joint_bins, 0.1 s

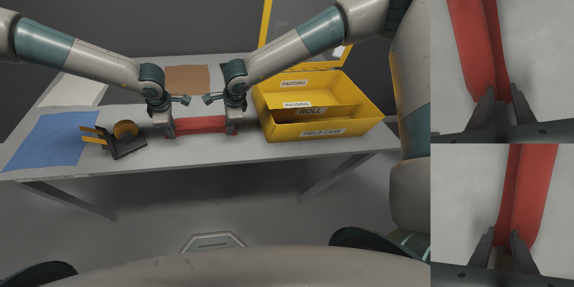R joints 109 24 -125 116 -96 58 1, 560 -105 868, 17 0 -99, 99 0 17, 33. L joints 109 26 -126 116 -96 58 -1, 563 121 866, 17 0 -99, -99 0 -17, 33. Torso joints 665. Base. Head -6 54. Camera 125 -7 1380, 58 -6 -81, -10 -100 0

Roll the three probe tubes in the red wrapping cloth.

128 128 128 128 128 128 128 67 128 128 128 128 128 128 128 65 128 128 128 128 128 128
